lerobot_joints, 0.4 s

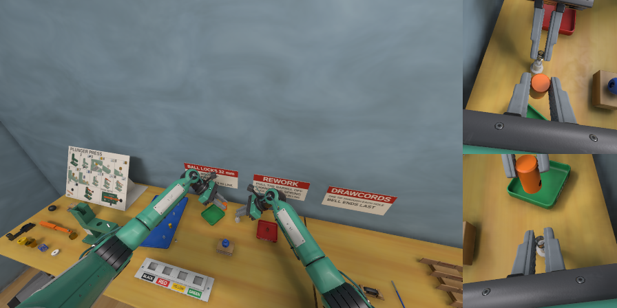R joints 35 4 -30 70 -118 74 -63, 662 40 67, 6 74 -67, 100 -7 0, 11. L joints 42 23 -37 70 -94 82 -73, 668 113 110, -7 -74 -67, -100 9 0, 23. Torso joints 731. Camera 145 12 743, 83 10 -54, 12 -99 0
{"right_j1.pos": 34.7, "right_j2.pos": 4.4, "right_j3.pos": -29.6, "right_j4.pos": 69.6, "right_j5.pos": -118.3, "right_j6.pos": 74.0, "right_j7.pos": -62.7, "right_grip.pos": 10, "left_j1.pos": 42.2, "left_j2.pos": 23.2, "left_j3.pos": -36.7, "left_j4.pos": 70.3, "left_j5.pos": -94.4, "left_j6.pos": 81.5, "left_j7.pos": -73.4, "left_grip.pos": 21, "t1.pos": 731.0}

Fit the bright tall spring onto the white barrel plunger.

{"right_j1.pos": 34.6, "right_j2.pos": 4.1, "right_j3.pos": -29.9, "right_j4.pos": 67.6, "right_j5.pos": -118.1, "right_j6.pos": 72.7, "right_j7.pos": -64.3, "right_grip.pos": 0, "left_j1.pos": 42.2, "left_j2.pos": 23.2, "left_j3.pos": -36.7, "left_j4.pos": 70.2, "left_j5.pos": -94.4, "left_j6.pos": 81.5, "left_j7.pos": -73.5, "left_grip.pos": 0, "t1.pos": 731.0}
